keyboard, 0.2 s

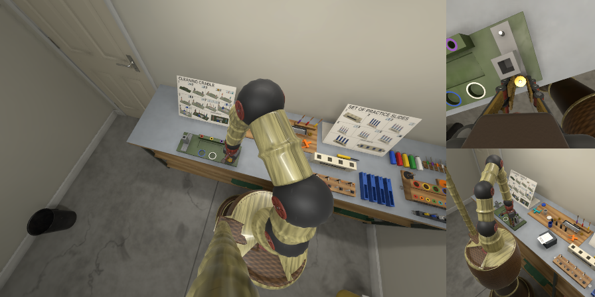R 51 963 322, 0 100 -1, 84 -1 -55, 25. Base. Camera 1011, 0 92 39, 100 0 0

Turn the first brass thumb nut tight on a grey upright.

> z15
